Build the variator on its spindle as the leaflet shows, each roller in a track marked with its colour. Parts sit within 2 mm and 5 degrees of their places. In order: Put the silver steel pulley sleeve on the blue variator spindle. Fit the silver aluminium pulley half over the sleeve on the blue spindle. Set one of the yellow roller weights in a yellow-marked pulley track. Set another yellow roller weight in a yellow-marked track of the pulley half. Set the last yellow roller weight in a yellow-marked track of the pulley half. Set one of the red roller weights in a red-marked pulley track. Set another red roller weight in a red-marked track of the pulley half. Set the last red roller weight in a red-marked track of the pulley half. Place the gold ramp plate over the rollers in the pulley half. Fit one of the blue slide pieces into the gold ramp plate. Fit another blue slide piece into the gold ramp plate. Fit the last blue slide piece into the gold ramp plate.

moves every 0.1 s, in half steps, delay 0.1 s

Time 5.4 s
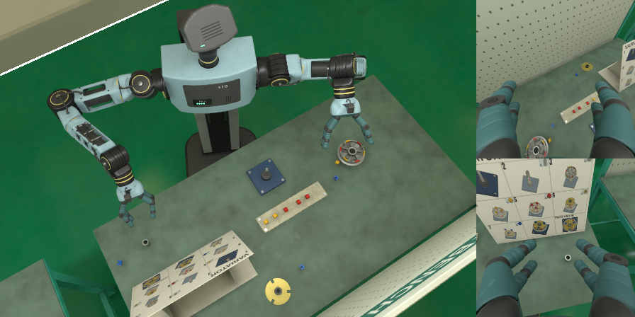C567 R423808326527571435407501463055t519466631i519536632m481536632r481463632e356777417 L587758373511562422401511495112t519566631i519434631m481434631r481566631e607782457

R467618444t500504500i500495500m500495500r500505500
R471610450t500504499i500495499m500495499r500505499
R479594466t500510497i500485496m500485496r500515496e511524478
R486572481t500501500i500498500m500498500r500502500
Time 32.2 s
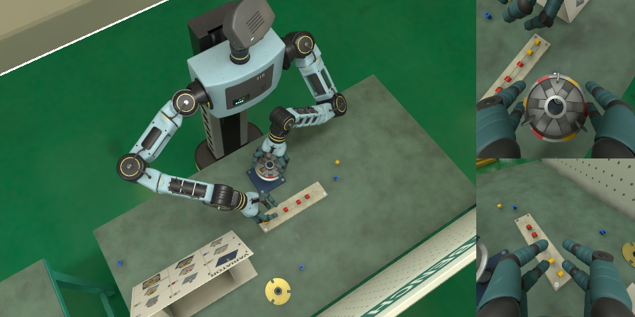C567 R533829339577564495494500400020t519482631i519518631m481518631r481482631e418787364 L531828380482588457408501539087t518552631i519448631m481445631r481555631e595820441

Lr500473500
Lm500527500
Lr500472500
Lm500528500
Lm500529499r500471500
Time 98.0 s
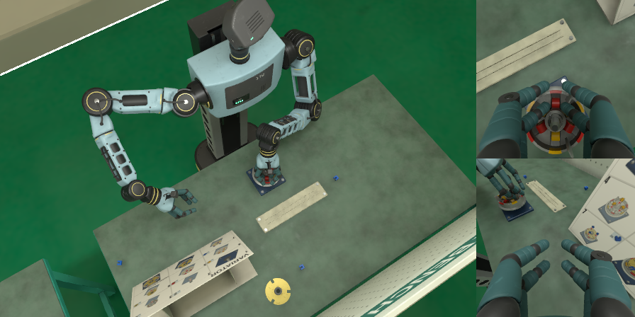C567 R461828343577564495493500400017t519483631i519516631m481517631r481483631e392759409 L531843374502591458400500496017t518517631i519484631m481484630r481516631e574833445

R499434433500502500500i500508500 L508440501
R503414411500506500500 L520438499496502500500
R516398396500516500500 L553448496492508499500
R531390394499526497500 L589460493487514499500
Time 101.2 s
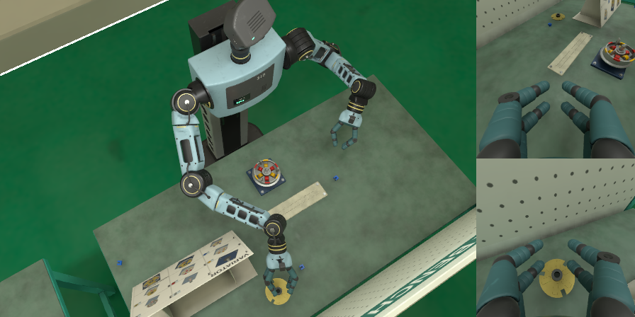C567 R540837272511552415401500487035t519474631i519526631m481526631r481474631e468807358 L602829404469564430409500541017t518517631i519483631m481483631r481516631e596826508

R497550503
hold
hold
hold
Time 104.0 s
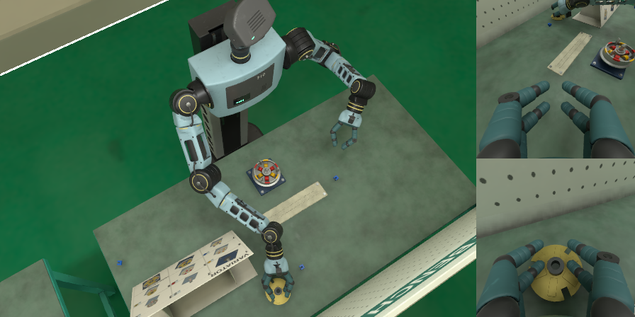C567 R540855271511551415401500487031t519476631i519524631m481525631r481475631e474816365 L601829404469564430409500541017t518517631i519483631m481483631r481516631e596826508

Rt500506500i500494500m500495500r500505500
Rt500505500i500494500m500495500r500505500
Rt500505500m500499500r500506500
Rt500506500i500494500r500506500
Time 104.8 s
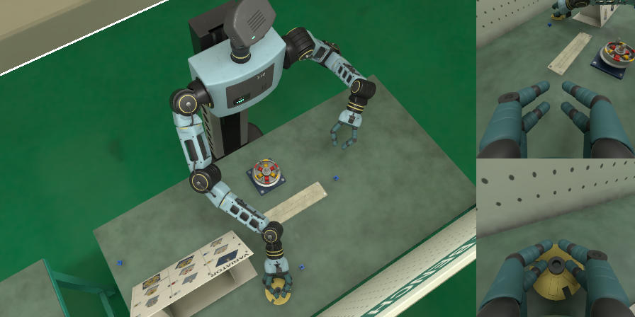C567 R540855271511551415401500487005t519489631i519511631m481522632r481480632e474816365 L601829404469564430409500541017t518517631i519483631m481483631r481516631e596826508

Rt500506500i500494500r500503499
Rt500502498i500496498m500493498r500508497
Rt500505496i500490494m500486495r500515494
Rt500501498i500497497m500493498r500509497
hold
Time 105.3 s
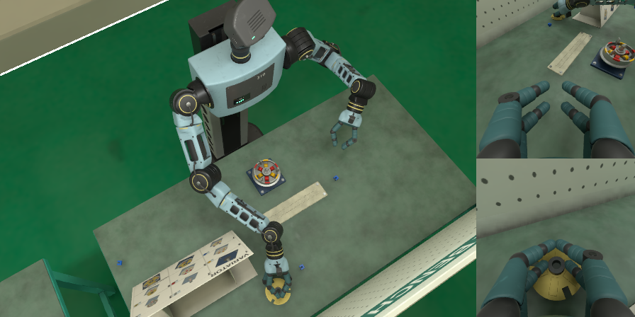C567 R540855271511551415401500487000t519494630i519506630m481521631r481481631e474816365 L601829404469564430409500541017t518517631i519483631m481483631r481516631e596826508

hold
Rr500508498
R495498502
R494480509500496500500
R492464525500486500500
R492452559500466500500
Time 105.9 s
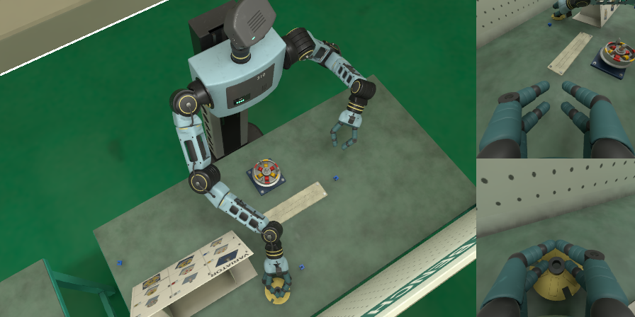C567 R540854272512552415401500486000t519493630i519507630m481522631r481481632e473816365 L601829404469564430409500541017t518517631i519483631m481483631r481516631e596826508

R489452597500446500500e364516502
R486456626500430500500e341500503
R487460641500422500500e338478506
R488466648500418500500e349456506
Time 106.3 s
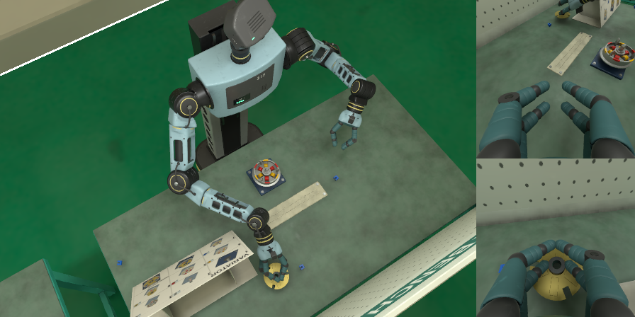C567 R539847287536551422409500458000t519493630i519507630m481522631r481482632e454819365 L601829404469564430409500541017t518517631i519483631m481483631r481516631e596826508

R487466650500416500500
R489468653502414501500
R487468652502414501500
R487468652502414501500
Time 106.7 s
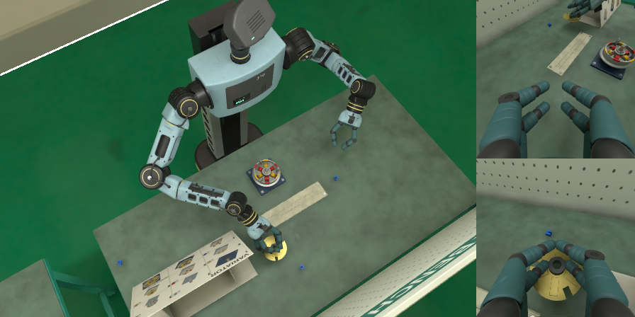C567 R538842312567551447438499421000t519493630i519507630m481522631r481482632e430811366 L601829404469564430409500541017t518517631i519483631m481483631r481516631e596826508

R487468650503414499500
R486466647503416499500
R487466646503416499500
R486464647501416498500
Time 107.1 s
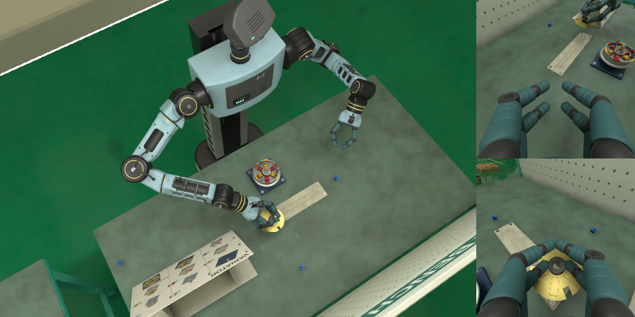C567 R536837337584552484481499402000t519493630i519507630m481522631r481482632e418796367 L601829404469564430409500541017t518517631i519483631m481483631r481516631e596826508

R489464651501414498500
R491464652503414497500
R492466650503414497500
R492472643503418497500
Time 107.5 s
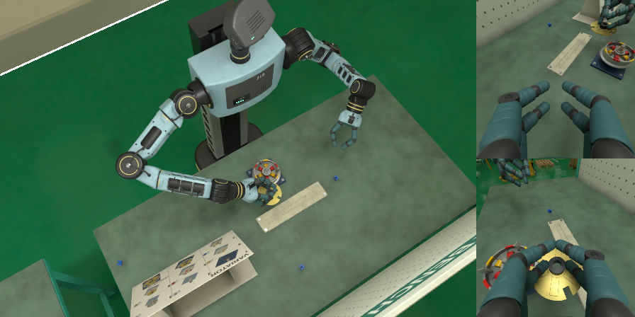C567 R534832362582552523527499404000t519493630i519507630m481522631r481482632e415791367 L601829404469564430409500541017t518517631i519483631m481483631r481516631e596826508

R492482624503428499500
R493500592502446501500
R494512558500466500500
R497512529
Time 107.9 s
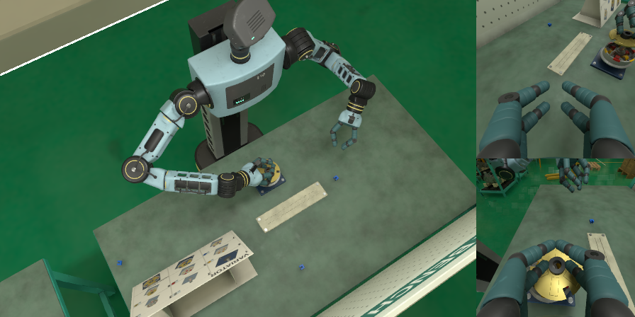C567 R533830382568552552561500420000t519493630i519507630m481522631r481482632e419795365 L601829404469564430409500541017t518517631i519483631m481483631r481516631e596826508

hold
hold
hold
hold
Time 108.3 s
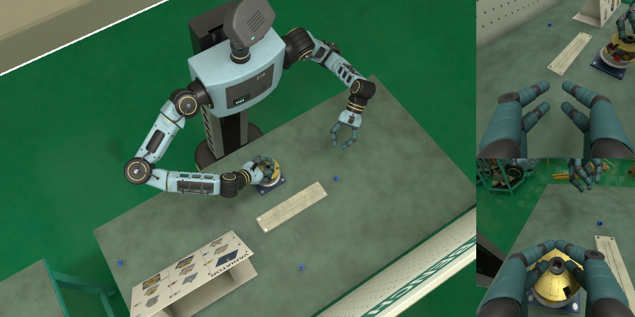C567 R532831384566552555564500423000t519493630i519507630m481522631r481482632e421797365 L601829404469564430409500541017t518517631i519483631m481483631r481516631e596826508

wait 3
R496510505
R493520506
R494528504
R497528503e502504501
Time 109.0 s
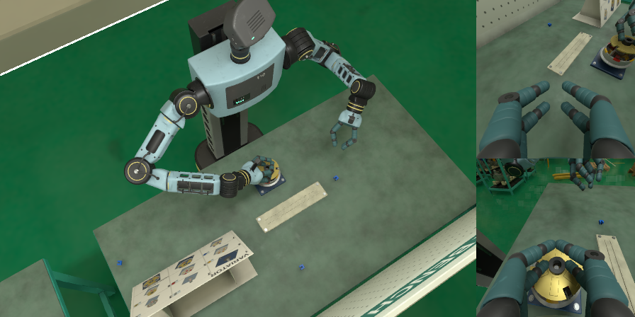C567 R532833384566552555564500423000t519493630i519507630m481522631r481482632e421797365 L601829404469564430409500541017t518517631i519483631m481483631r481516631e596826508

R499526502e504506500
R499522502e504504500
R499516502e503504499
hold
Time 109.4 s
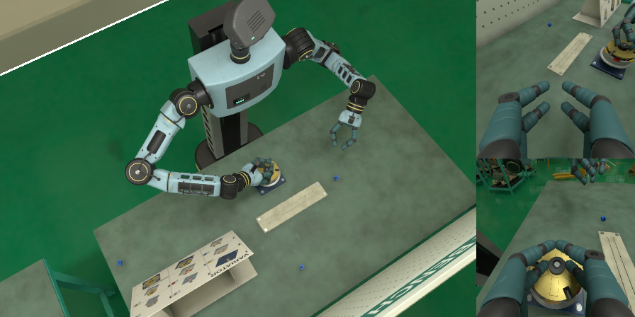C567 R532838384566552555564500423000t519493630i519507630m481522631r481482632e421798365 L601829404469564430409500541017t518517631i519483631m481483631r481516631e596826508

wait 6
Rt500501500r500507498
Rt500496500i500503500m500496499r500503498
Rt500487501i500513501m500501499r500496499
Rt500481501i500519501m500505500r500492500
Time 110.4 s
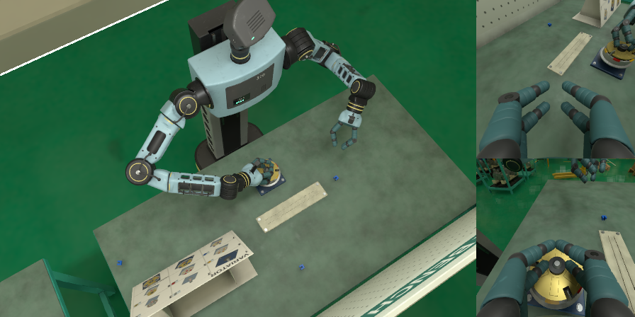C567 R532838384566552555564500423000t519493630i519507630m481522631r481482632e421798365 L601829404469564430409500541017t518517631i519483631m481483631r481516631e596826508

Rt500484501i500518501r500491500
Rm500504500
Rr500497500
hold
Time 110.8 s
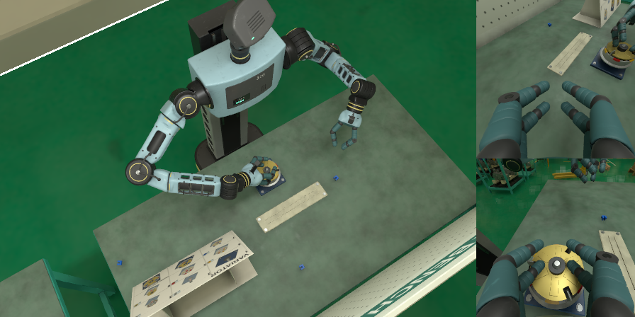C567 R532838384566552555564500423035t519474631i519525631m481526631r481474631e421798365 L601829404469564430409500541017t518517631i519483631m481483631r481516631e596826508

hold
hold
R497478501 Lt500504500i500495500m500496500r500505500
R494456500500502500500
R471446486499508502500 Lr500504500
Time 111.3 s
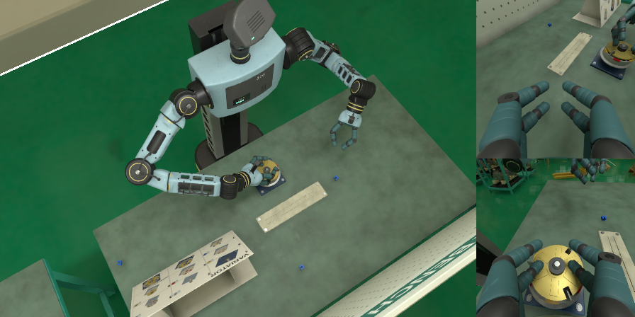C567 R532837384566552555564500423038t519473631i519527631m481527631r481473631e421798365 L601829404469564430409500541020t518518631i519482631m481482631r481518631e596826508

R445448471499516502500
R416456456499524504500
R400460447496530505500
R396464443496532505500
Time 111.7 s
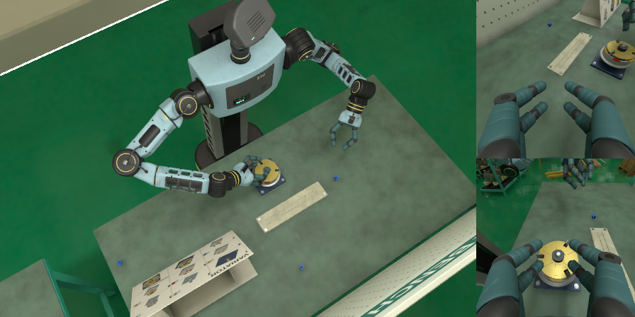C567 R523829379570553548556500417038t519473631i519527631m481527631r481473631e413789369 L601829404469564430409500541026t518521631i519479631m481479631r481521631e596826508

R396466443498530506500
R397470444498530506500
R399470445498530506500
R401472445498530506500
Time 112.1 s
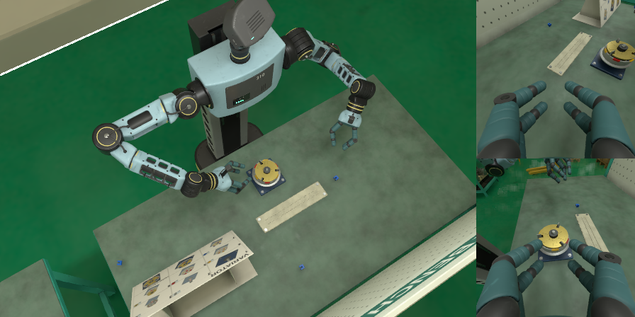C567 R506823369575556533541500409038t519473631i519527631m481527631r481473631e400771382 L601829404469564430409500541026t518521631i519479631m481479631r481521631e596826508

R401472445498530506500
R401472445498530506500e477458585
R401472445498530506500e477480584
R401472445500530506500e480496576
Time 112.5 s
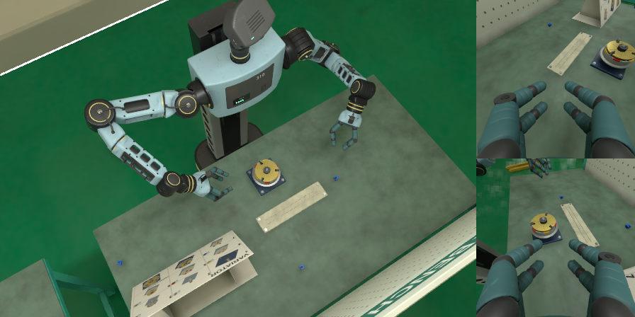C567 R490819359578559519524500403038t519473631i519527631m481527631r481473631e396758396 L601829404469564430409500541026t518521631i519479631m481479631r481521631e596826508

R399474445500530506500e483506569
R399474445500530506500e486512563
R401474445500530506500e492506553
R410476449500528506500e492514542
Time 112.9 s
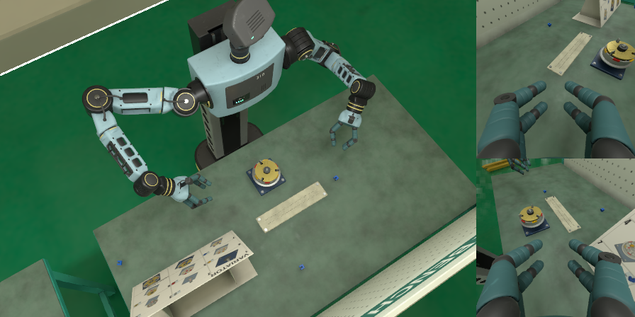C567 R473814350578562505507500400038t519473631i519527631m481527631r481473631e393758409 L601829404469564430409500541026t518521631i519479631m481479631r481521631e596826508

R421478455500524504500e494512530
R447486470500516504500e495512517
R472492484e499502508
R491498496499504502500
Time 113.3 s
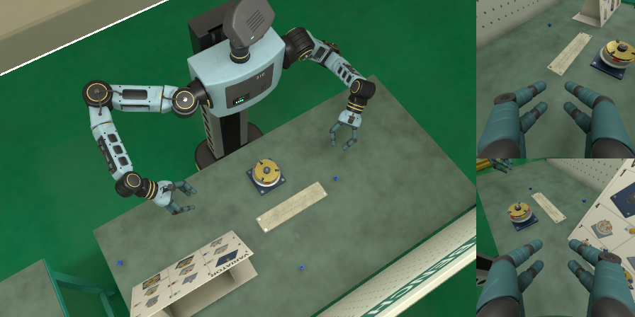C567 R461811343577564496494500400038t519473631i519527631m481527631r481473631e392760415 L601829404469564430409500541026t518521631i519479631m481479631r481521631e596826508

hold
hold
hold
hold
hold
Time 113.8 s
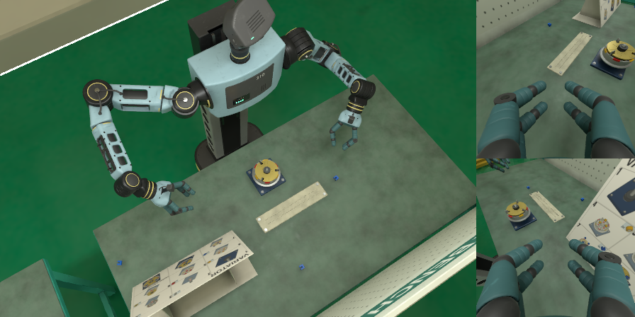C567 R461811342576564495493500400038t519473631i519527631m481527631r481473631e392760415 L601829404469564430409500541026t518521631i519479631m481479631r481521631e596826508

R501500503
L501500503
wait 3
B500500501
B500500509
B500500524
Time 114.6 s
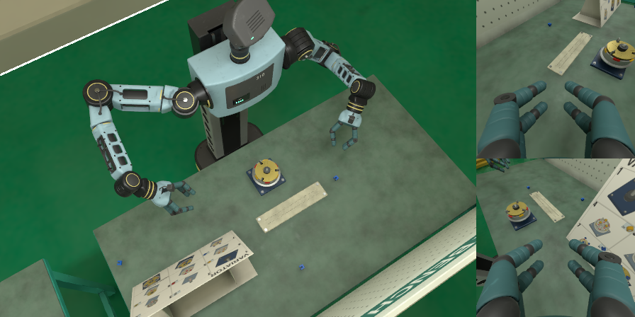C567 R461811342576564495494500400038t519473631i519527631m481527631r481473631e392760415 L601829404469564430408500540026t518521631i519479631m481479631r481521631e596826508

B500500540
B500500554
B500500564
B501501569
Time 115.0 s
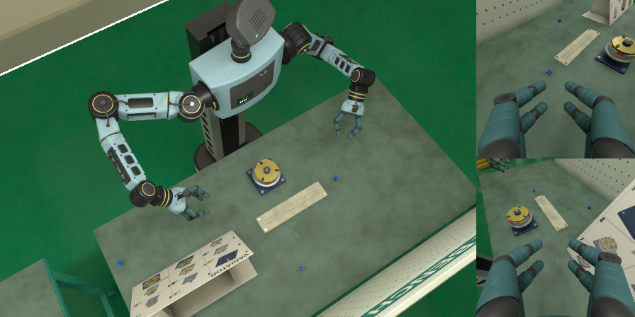C567 R477811338576564505506500400038t519473631i519527631m481527631r481473631e397760404 L608829418478564426404500528026t518521631i519479631m481479631r481521631e591826518

B501501568
B500500564
B500500555
L497498501 B500500541
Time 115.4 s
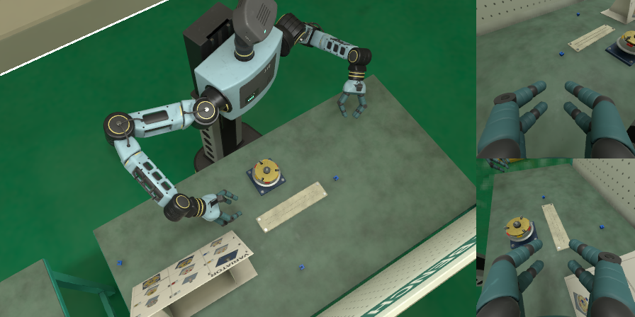C567 R502811336574564520526500403038t519473631i519527631m481527631r481473631e412760385 L616829440493564424400500509026t518521631i519479631m481479631r481521631e579826535

B500500524
hold
hold
hold
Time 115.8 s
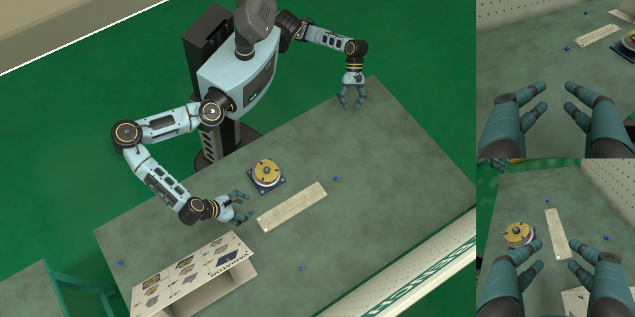C567 R510811337573564524532500405038t519473631i519527631m481527631r481473631e418760378 L617829447498564423400500503026t518521631i519479631m481479631r481521631e573826541

hold
hold
Rt500506500i500495500m500495500r500505500 L494504476500510500500
L488510448502520501500
Ri500495500r500505500 L481518408504534500500
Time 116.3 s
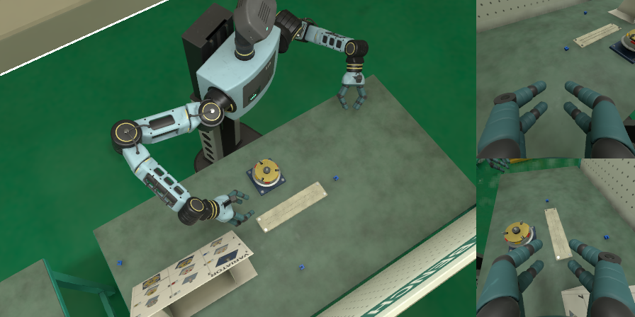C567 R510811337573564524531500405037t519474631i519527631m481527631r481473631e418760378 L616829446497564423400500504026t518521631i519479631m481479631r481521631e574826541

Rt500503499i500496499m500497499r500504499 L477524379504546500500e591502407
Rt500500499i500498500m500498500r500502500 L475526359505554498500e592508373
L470528348505558498500e580506347
Rt500499500 L467526345506558496500e567498333
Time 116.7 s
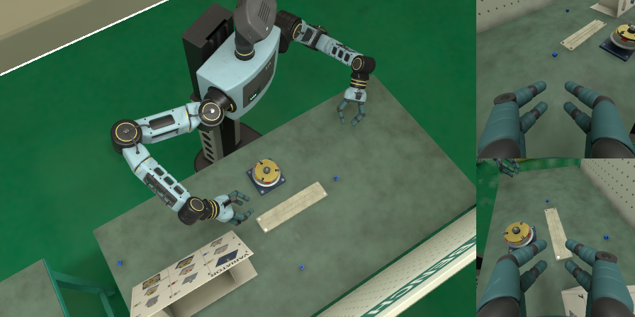C567 R510811337573564524531500405026t519480631i519522631m481522631r481479631e418760378 L613833428479566428404499527026t518521631i519479631m481479631r481521631e587826527

L465526346504558495500
L466526348504558495500
L467528356504556495500
L470530365502552494500
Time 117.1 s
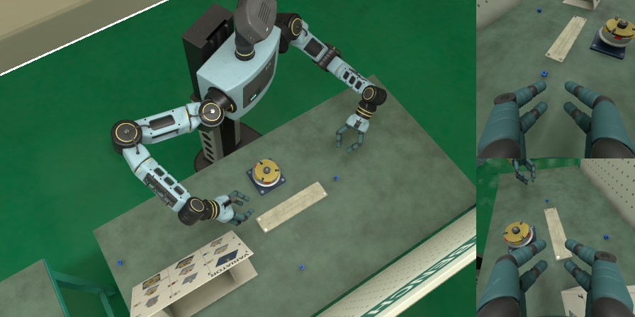C567 R510811337573564524531500405027t519479631i519521631m481521631r481479631e418760378 L607838402457568440418499557026t518521631i519479631m481479631r481521631e597825499

L474532382502546494500
L480536416500532494500
L486538454500518496500
L492530482
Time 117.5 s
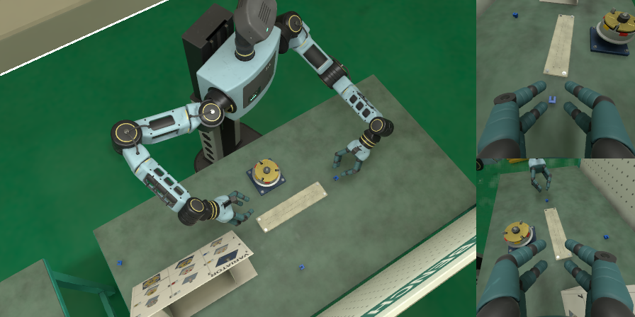C567 R510812336573564524531500405027t519479631i519521631m481521631r481479631e418760378 L603843382444570456437499578026t518521631i519479631m481479631r481521631e598816474

L497516497
L499506502501500498500
hold
hold
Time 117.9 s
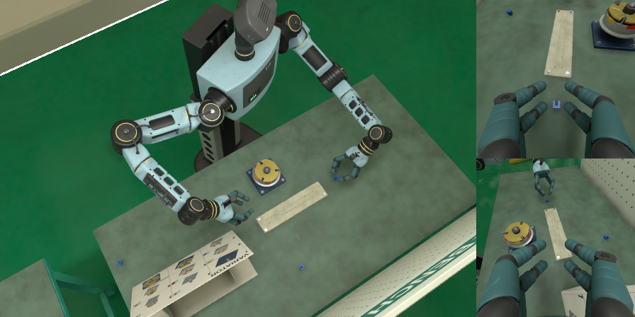C567 R510811337573564524531500405027t519479631i519521631m481521631r481479631e418760378 L602847380443570457439500580026t518521631i519479631m481479631r481521631e597815471

hold
L499498502
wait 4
R500498504
L499498504
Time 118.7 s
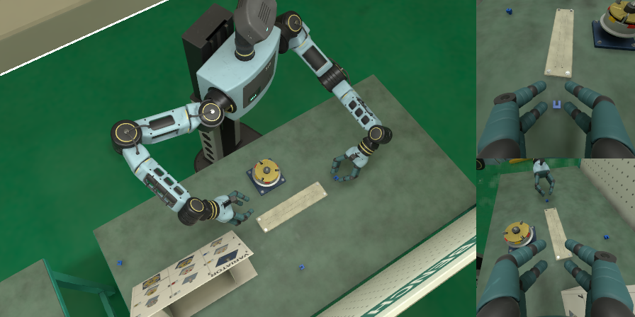C567 R510811337573564524531500405027t519479631i519521631m481521631r481479631e418760378 L602847379444571457440500580026t518521631i519479631m481479631r481521631e597815471

hold
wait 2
L495518502
L490536503
L488546502
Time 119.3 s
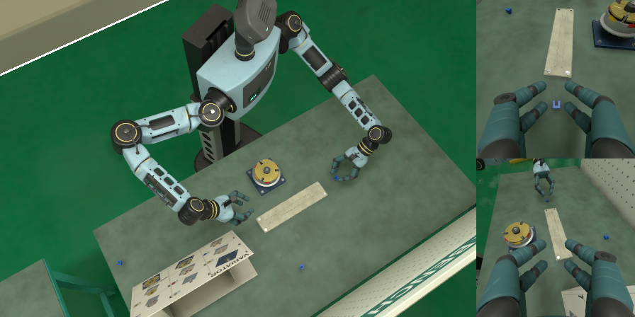C567 R510811337573564524531500405027t519479631i519521631m481521631r481479631e418760378 L601849379444571457439500580026t518521631i519479631m481479631r481521631e597815471

L493542501
L497530503
hold
hold
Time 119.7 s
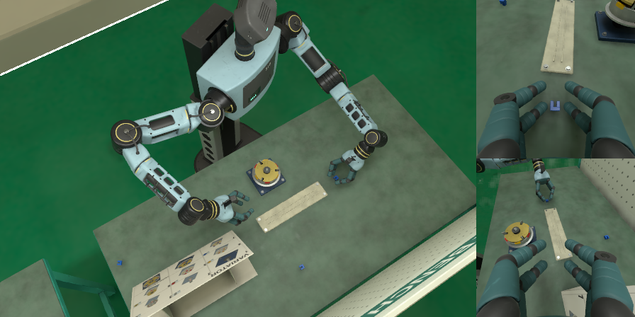C567 R510811337573564524531500405027t519479631i519521631m481521631r481479631e418760378 L600855379444571457440500580026t518521631i519479631m481479631r481521631e595817470

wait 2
Lt500495500i500504500m500504500r500495500
hold
Lt500495500
Lt500497500i500504500m500504500r500496500
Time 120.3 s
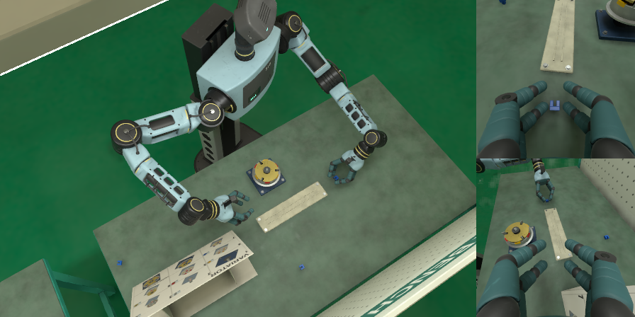C567 R510811337573564524531500405027t519479631i519521631m481521631r481479631e418760378 L600856379444571457439500580020t518518631i519481631m481482631r481518631e595817471

Lt500498500i500504500
Lt500495498i500507498m500507498r500492498
L499496502t500489495i500515494m500515494r500484493
L497480503t500486494i500519491m500520491r500479490
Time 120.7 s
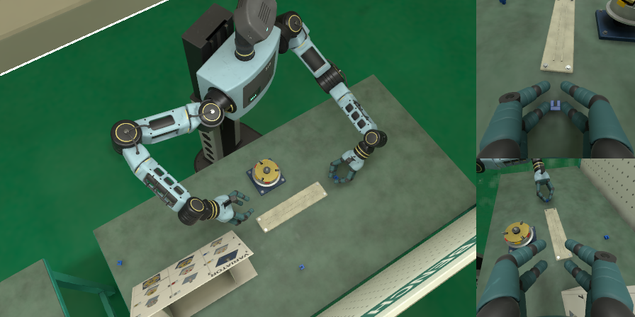C567 R510811337573564524531500405027t519479631i519521631m481521631r481479631e418760378 L600856379444571457439500580012t518514631i519485630m481485631r481515631e595817471

L488464502498498499500t500491496i500513494m500517492r500483492
L459454501498492499500t500508503i500492504m500500501r500501501
L426452501500488500500r500502501
L392450500499482502500t500507503
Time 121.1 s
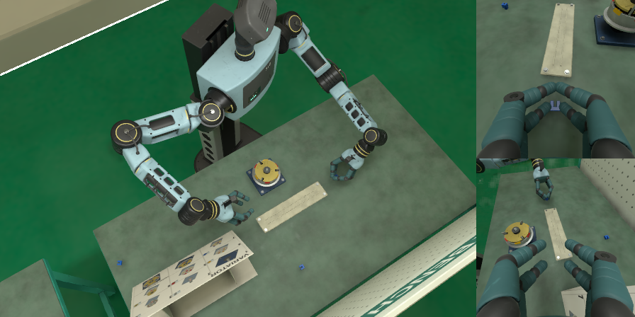C567 R510811337573564524531500405027t519479631i519521631m481521631r481479631e418760378 L598851379445571456438500579000t518507628i519494627m481486630r481513630e595818472

L371450500499478502500r500500501
L358450499499476502500
L354450500499476502500m500502500
L354452500497476503500
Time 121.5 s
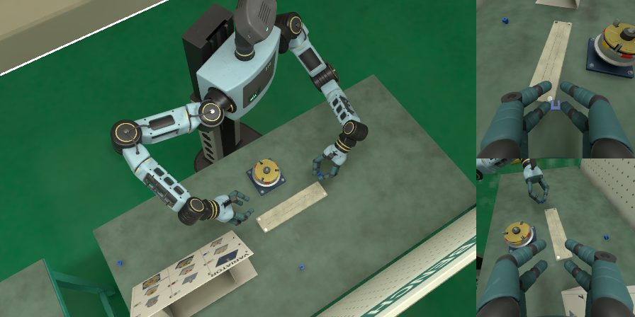C567 R510811337573564524531500405027t519479631i519521631m481521631r481479631e418760378 L579843379451572450429500571011t518514631i519486631m481485631r481516632e591826478

L354454500497476503500m500502500r500498499
L356456500499476504500m500502500
L358458499499476502500
L364464500499478502500m500503499r500498499
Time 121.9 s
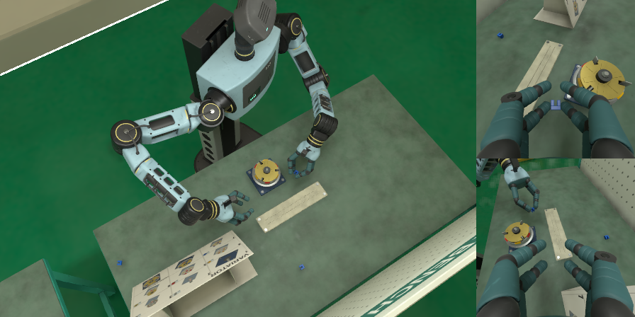C567 R510811337573564524531500405027t519479631i519521631m481521631r481479631e418760378 L555836378458571443420500560012t518514631i519486631m481485632r481515632e583831478

L373474501499478502500
L396490502499482502500r500497499
L424504502498488499500
L455508504498494499500
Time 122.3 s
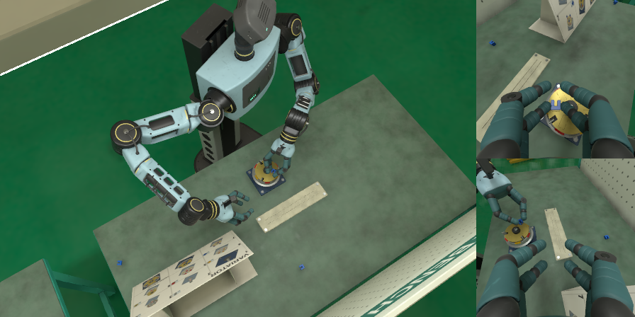C567 R510811337573564524531500405027t519479631i519521631m481521631r481479631e418760378 L534832378465571439413500549012t518514631i519486631m481486632r481515632e574833473

Lr500497498
Lm500503498r500496498
hold
hold
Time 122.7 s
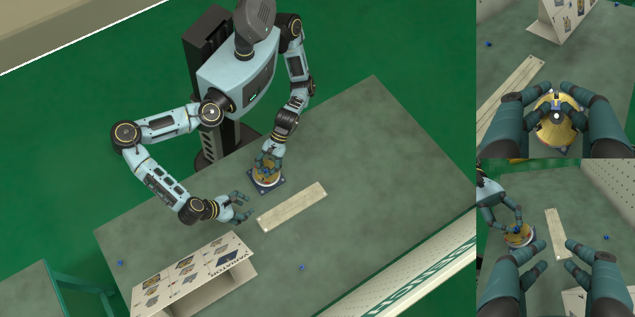C567 R510811337573564524531500405027t519479631i519521631m481521631r481479631e418760378 L529833378467571437411500547012t518514631i519486631m481486632r481515631e571834473

hold
hold
L490504487497496503500r500496499
L482510476492494503500
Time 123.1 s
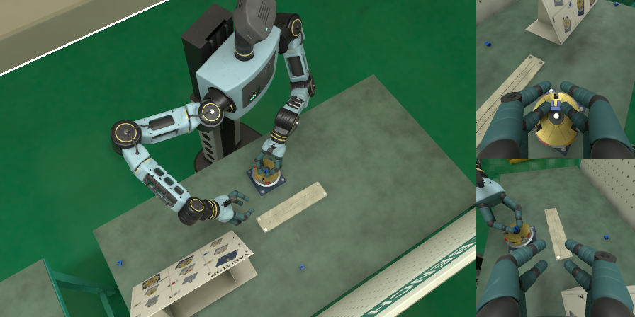C567 R510811337573564524531500405027t519479631i519521631m481521631r481479631e418760378 L529833378467571437412500547012t518514631i519486631m481485631r481515631e571834473

L480518475489494506500
L486520486486498507500
L497518497
L502512501492500503500m500504499
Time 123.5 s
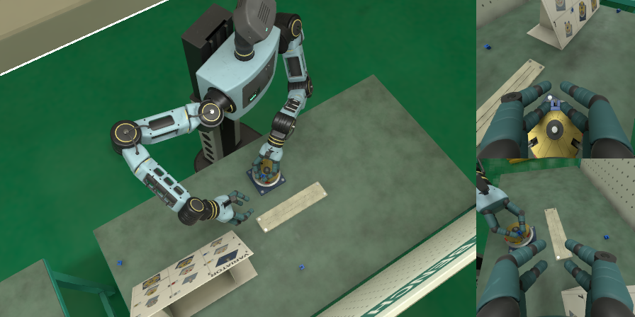C567 R510811337573564524531500405027t519479631i519521631m481521631r481479631e418760378 L526835374467567433410500544012t518514631i519486631m481485631r481514631e568836473

Lr500496499
hold
L500500500
Lr500495499
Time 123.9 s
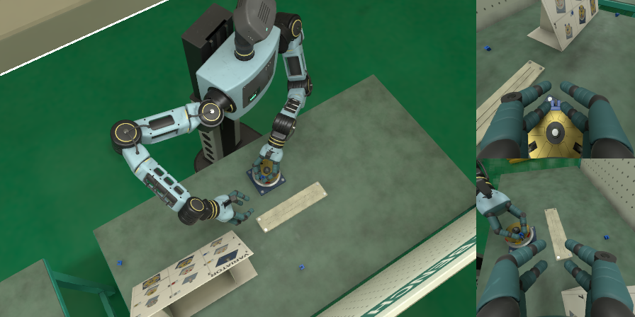C567 R510811337573564524531500405027t519479631i519521631m481521631r481479631e418760378 L526837373466564431410500544012t518514631i519486631m481486631r481515631e568836475

L499500502
L497500501
L497502503
L497504503
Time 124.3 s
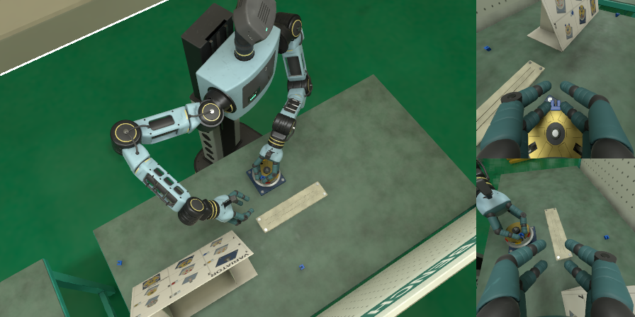C567 R510811337573564524531500405027t519479631i519521631m481521631r481479631e418760378 L526837373466564431410500544012t518514631i519486631m481486631r481514631e568836475

hold
L499506502503500499500m500505499e506496496
L499506502
L499506502503500499500
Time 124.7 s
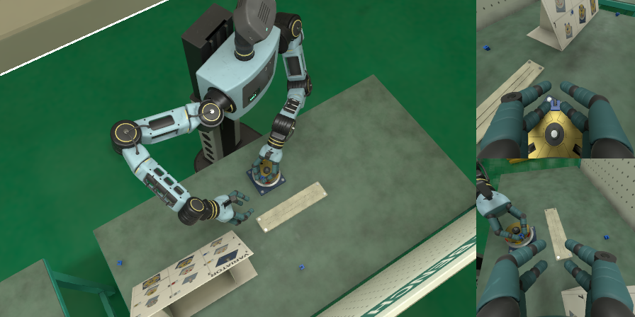C567 R510811337573564524531500405027t519479631i519521631m481521631r481479631e418760378 L526838373466564431410500544012t518514631i519486631m481485631r481514631e568837476

L499504502
hold
hold
Lr500495498
